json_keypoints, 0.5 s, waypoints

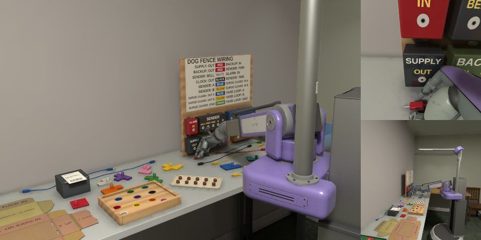R 707 -296 26, 29 48 -83, 83 -55 -3, 9, tips 15 28 122, 15 68 123, 6 36 87, -9 31 78, -19 32 70. Base. Camera -370 1059 626, 64 -73 -22, -75 -66 -3
{"arm": {"points": [672.5, -353.6, 125.1, 694.6, -288.1, 26.0, 719.0, -304.2, 25.1], "thumb": [15.0, 27.6, 121.7], "index": [15.4, 67.5, 122.6], "middle": [6.2, 36.2, 86.9], "ring": [-8.6, 31.5, 78.1], "little": [-18.5, 32.0, 70.4]}, "base": [0.0, 0.0, 0.000]}

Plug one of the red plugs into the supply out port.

{"arm": {"points": [672.2, -352.7, 112.3, 694.3, -287.3, 13.0, 718.9, -303.6, 12.1], "thumb": [14.8, 27.9, 121.9], "index": [15.4, 68.0, 122.6], "ring": [-8.7, 31.0, 77.5], "little": [-18.2, 32.1, 70.8]}}
